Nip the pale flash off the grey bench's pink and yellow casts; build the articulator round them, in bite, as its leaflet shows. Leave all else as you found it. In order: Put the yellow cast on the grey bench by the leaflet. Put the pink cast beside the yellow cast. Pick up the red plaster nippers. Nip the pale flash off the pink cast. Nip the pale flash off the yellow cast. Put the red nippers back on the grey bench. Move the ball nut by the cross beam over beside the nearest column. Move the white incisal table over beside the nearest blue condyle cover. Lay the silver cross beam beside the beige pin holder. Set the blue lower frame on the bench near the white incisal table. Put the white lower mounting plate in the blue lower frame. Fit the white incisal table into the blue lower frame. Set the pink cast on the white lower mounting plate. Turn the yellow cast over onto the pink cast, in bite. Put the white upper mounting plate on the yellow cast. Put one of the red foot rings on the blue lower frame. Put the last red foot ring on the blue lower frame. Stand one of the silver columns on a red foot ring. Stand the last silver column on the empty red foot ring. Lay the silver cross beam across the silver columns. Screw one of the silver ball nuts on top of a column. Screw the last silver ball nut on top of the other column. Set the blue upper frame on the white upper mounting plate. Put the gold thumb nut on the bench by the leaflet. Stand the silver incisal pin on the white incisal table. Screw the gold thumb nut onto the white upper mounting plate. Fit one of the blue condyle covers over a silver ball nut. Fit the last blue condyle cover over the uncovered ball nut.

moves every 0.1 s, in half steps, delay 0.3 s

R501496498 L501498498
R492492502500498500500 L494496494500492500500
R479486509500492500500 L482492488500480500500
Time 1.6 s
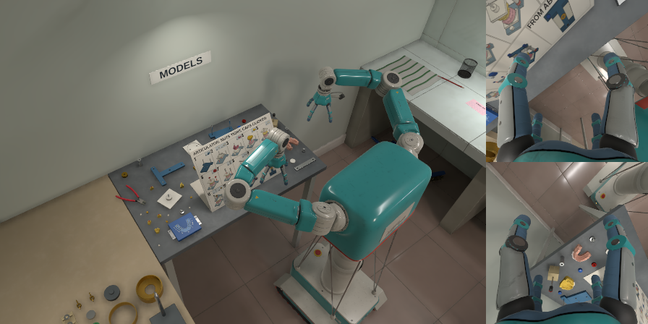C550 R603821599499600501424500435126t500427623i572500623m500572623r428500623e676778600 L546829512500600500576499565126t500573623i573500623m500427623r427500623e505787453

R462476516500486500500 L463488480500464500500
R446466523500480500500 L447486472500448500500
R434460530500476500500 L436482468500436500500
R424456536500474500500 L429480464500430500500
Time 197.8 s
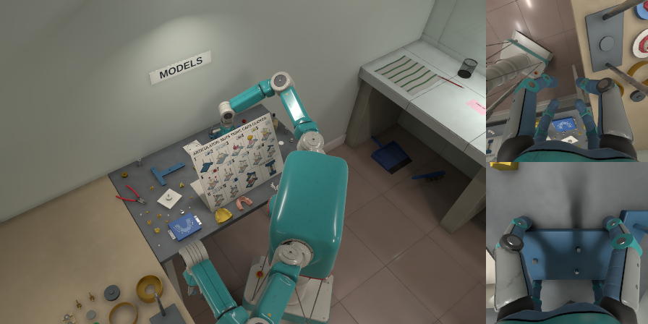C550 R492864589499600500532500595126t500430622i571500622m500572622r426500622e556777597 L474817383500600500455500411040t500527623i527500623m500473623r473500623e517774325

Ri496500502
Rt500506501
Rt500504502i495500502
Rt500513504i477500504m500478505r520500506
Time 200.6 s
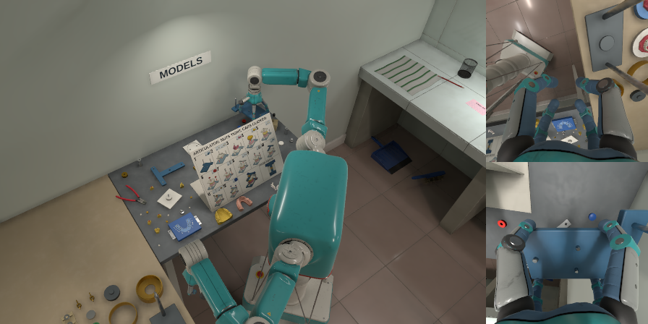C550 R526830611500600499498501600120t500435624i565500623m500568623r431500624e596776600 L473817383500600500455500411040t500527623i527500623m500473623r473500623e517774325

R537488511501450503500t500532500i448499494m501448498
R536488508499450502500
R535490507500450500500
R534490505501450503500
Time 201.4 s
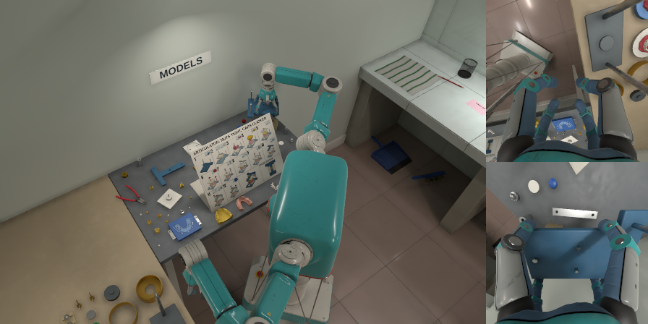C550 R542829616501600500429501571120t500435624i565500623m500568623r431500624e610783597 L473817383500600500455500411040t500527623i527500623m500473623r473500623e517774325

R530490498501450503500
R529492497501450503500
R529492493499450502500
R527490492497450501500e523502487
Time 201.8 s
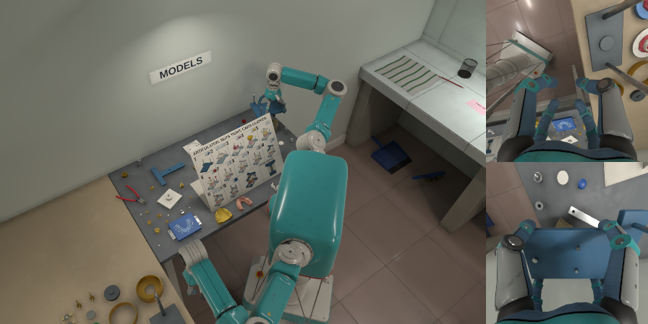C550 R548829617501600500408501539120t500435624i565500623m500568623r431500624e616787596 L473817383500600500455500411040t500527623i527500623m500473623r473500623e517774325

R525492491499450502500e521494486
R525492488499450502500e525490484
R523490487499450502500i448499495m501447498r550499501e521496486
R522490485497450501500e522492485
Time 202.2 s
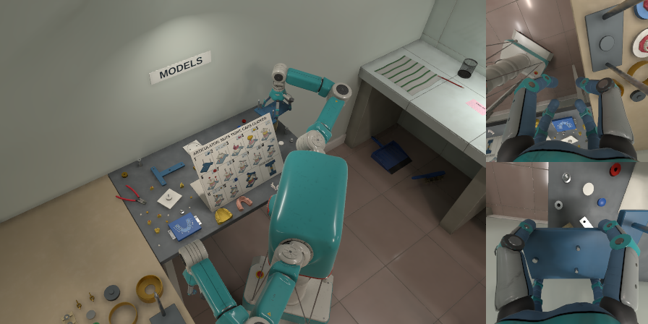C550 R554830616501600500400501502120t500435624i565500623m500568623r431500624e621789593 L473817383500600499455500411040t500527623i527500623m500473623r473500623e517774325

R520492484497450501500
R518492483497452501500
R518492483499452502500e520492484
R517492482497450501500e517492486
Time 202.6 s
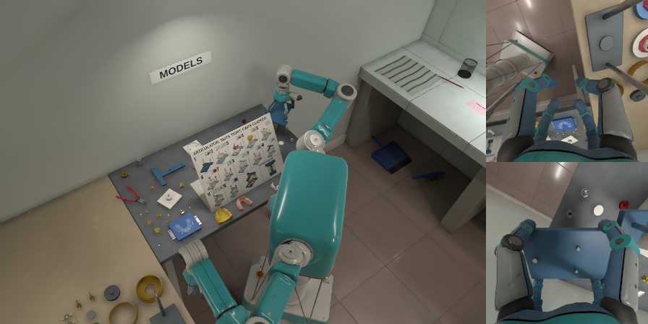C550 R559830613501600500407501464120t500435624i565500623m500568623r431500624e626788590 L473817383500600499455499411040t500527623i527500623m500473623r473500623e517774325

R516492479497450501500e517496486
R513492480497450501500e514494487
R511492479497450501500i448499495m501447498r550499501e514492487
R510490478497452501500i448499495m501447498r550499501e512502491
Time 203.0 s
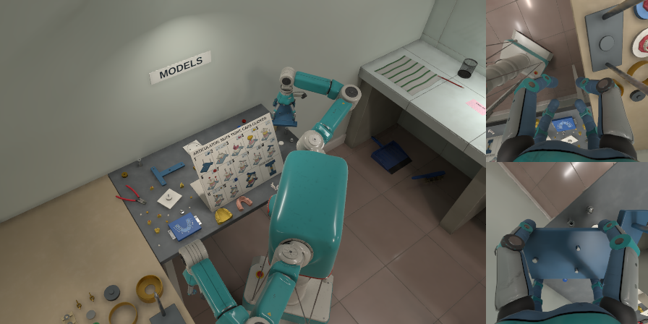C550 R562830610501600500427501432120t500435624i565500623m500568623r431500624e630787587 L473817383500600500455500411040t500527623i527500623m500473623r473500623e517774325

R509490480498456499500i448499495m501447498r550499501e510508494
R507492483498464499500i448499495m501447498r550499501
R506492489498472499500i448499494m501447498r550499501
R505490491498480499500i448499494m501447498r550499501e502492496
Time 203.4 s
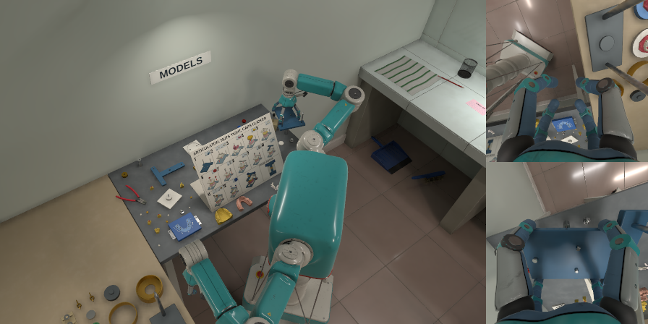C550 R565830605501600500456500410120t500435624i565500623m500568623r431500624e633786584 L473817383500600500455500411040t500527623i527500623m500473623r473500623e517774325

R503490495498488499500i448499494m501447498r550499501e502488496
R500490496498494499500i448499495m501447498r550499501e502484496
Ri448499495m501447498r550499501e500492500
R501492498i448499494m501447498r550499501
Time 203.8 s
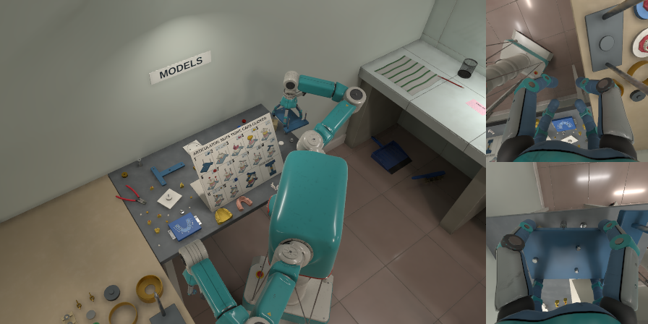C550 R566830603501600500475501403120t500435624i565500623m500568623r431500624e635787583 L473817383500600500455499411040t500527623i527500623m500473623r473500623e517774325

R501492498498500499500i448499494m501447498r550499501
Ri448499494m501447498r550499501
Ri448499494m501447498r550499501
Ri448499494m501447498r550499501
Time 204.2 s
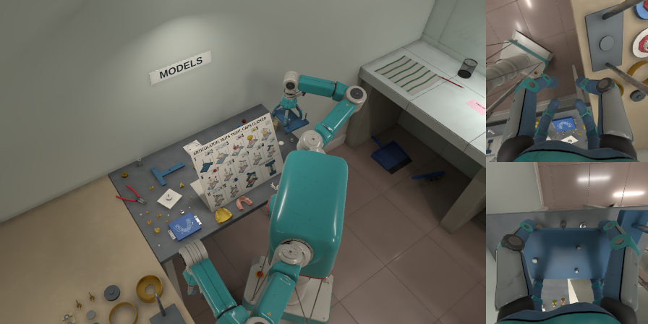C550 R566831603501600500477501403120t500435624i565500623m500568623r431500624e635785582 L473817383500600500455499411040t500527623i527500623m500473623r473500623e517774325

R501490498i448499494m502447498r550499501
R499490497i448499494m502447498r550499501
Ri448499494m502447498r550499501
Ri448499494m502447498r550499501
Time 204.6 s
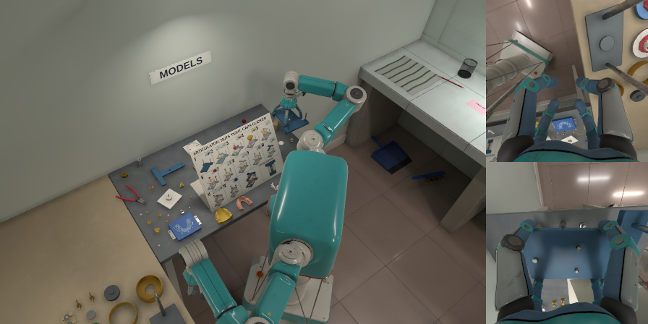C550 R566831603501600500477500403120t500435624i565500623m500568623r431500624e635785582 L473817383500600500455500411040t500527623i527500623m500473623r473500623e517774325

Ri447499494m502447498r550499501
Ri447499494m502447498r550499501
Ri447499494m502447498r550499501
R498490499i447499494m502447498r550499501 B500500499
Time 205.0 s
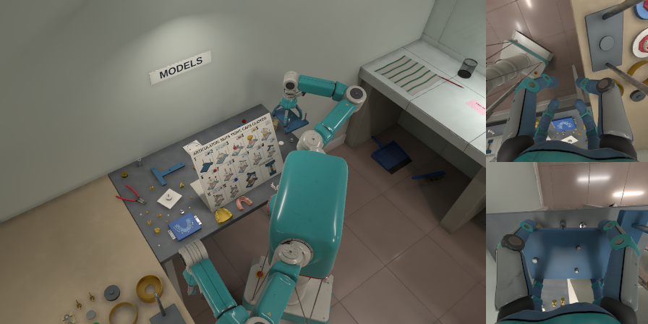C550 R566830603501600500477500403120t500435624i565500623m500568623r431500624e635785582 L473817383500600500455500411040t500527623i527500623m500473623r473500623e517774325

R498490499498498499500i447499494m502447498r550499501 L500498500 B500500497
Ri447499494m502447498r550499501 L498498504 B500500495
R499492497i447499494m502447498r550499501 L495498504500502500500 B500500493
R497492496i447499494m502447498r550499501 L497498505 B500500491
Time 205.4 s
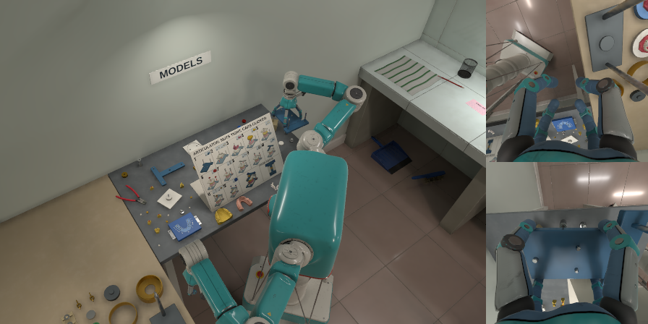C550 R565830603501600500477500403120t500435624i565500623m500568623r431500624e634785583 L473817383500600500455500411040t500527623i527500623m500473623r473500623e517774325

R495490497i447499494m502447498r550499501 L501498503500502500500 B500500490
R492490498500498500500i447499494m502447498r550498501 L501498503 B500499489
R487490500500496500500i447499494m502447498r550498501 L498498504 B500499488
R485490499498496499500i447499494m502447498r550498501 L498498504 B500499487
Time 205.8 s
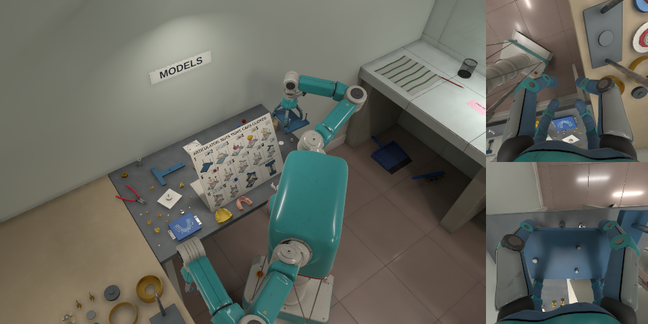C550 R567831603501600500476500403120t500435624i565500623m500568623r431500624e635785582 L471817386500600499453499412040t500527623i527500623m500473623r473500623e514774327

R482490499498496499500i447499494m502447498r550498501 L501498503 B500498487
R480490499498496499500t500531501i447499494m502447498r550498501 L501498503502502501500 B500498486
R476490498498496499500i447499494m502447498r550498501 L501496503 B500497485
R476490498498496499500i447499494m502447498r550498501 L501498503 B500497483
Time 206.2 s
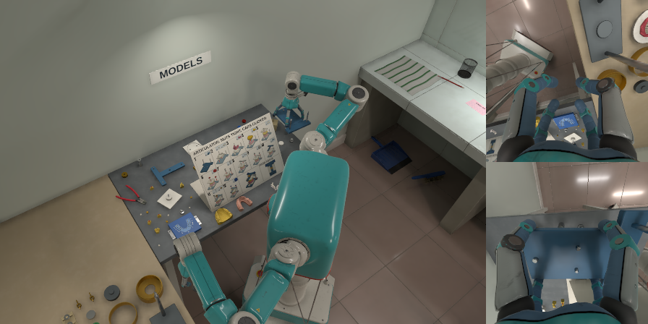C550 R568830603501600500475500403120t500435624i565500623m500568623r431500624e637784582 L468817390500600499450499414040t500527623i527500623m500473623r473500623e508774329

R474492497500494500500i447499494m502447498r550498501 L500498504 B500496482
R473492499500494500500i447499494m502446498r550498501 L500498504500502500500 B500495481
R469490499498492499500i447499494m502446498r550498501 L501498503 B500495481
R467490498498492499500i447499494m502446498r550498501 L503498504 B500494480
